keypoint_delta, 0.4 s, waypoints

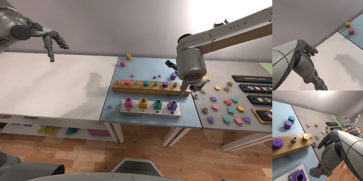R 249 408 332, 0 100 -1, 85 0 52, 46, tips 11 7 134, 16 92 136, 6 47 81, -11 43 71. L -396 304 508, 0 100 0, -7 0 -100, 104, tips 9 10 133, 25 -112 135, 6 -113 135, -11 -113 131. Base. Camera 538, 0 77 64, 100 0 0

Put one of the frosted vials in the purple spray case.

R491517568528499502469499502t503516500i500486500m500500500r500500500 B500500500
